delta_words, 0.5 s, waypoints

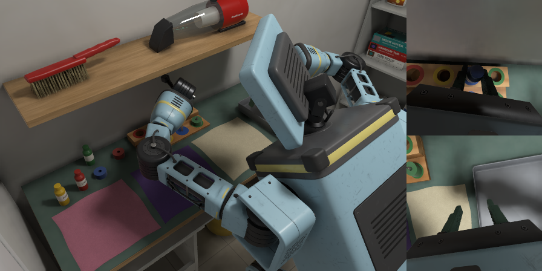R 209 767 1061, -22 95 23, 72 0 69, 57. L -137 795 1054, -30 77 56, 88 0 48, 31. Base. Camera 881, 0 67 74, 100 1 0

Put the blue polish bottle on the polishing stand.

R right 0 L down 3 tipaway 1 close 4 B500500500
